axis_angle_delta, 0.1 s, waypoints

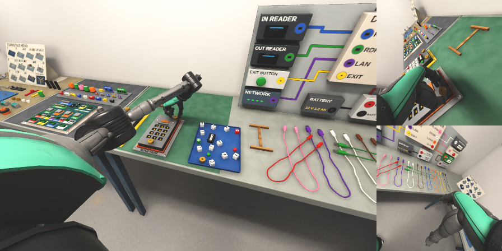R 289 -398 363, -1 1 -100, 94 -34 -1, 96, tips 15 -12 123, 21 106 124, 4 106 125, -13 107 122, -28 104 102. L 576 447 58, 2 0 -100, 12 -99 1, 28, tips 16 -26 125, 24 -68 126, 6 -68 125, -10 -40 66, -21 -39 59. Base. Camera 97 47 505, 64 43 -64, 54 -84 -3

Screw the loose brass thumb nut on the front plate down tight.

right position: 0.0 0.0 0.0; rotation: -0.48 0.70 0.53 0.4
left position: -0.1 -0.1 0.0; rotation: -0.01 0.02 1.00 18.0; gripper: 2.6; thumb: 0.0 0.0 0.0; index: 0.0 0.0 0.0; middle: 0.0 0.0 0.0; ring: 0.0 0.0 0.0; little: 0.0 0.0 0.0
base: 0.0 0.0 0.0
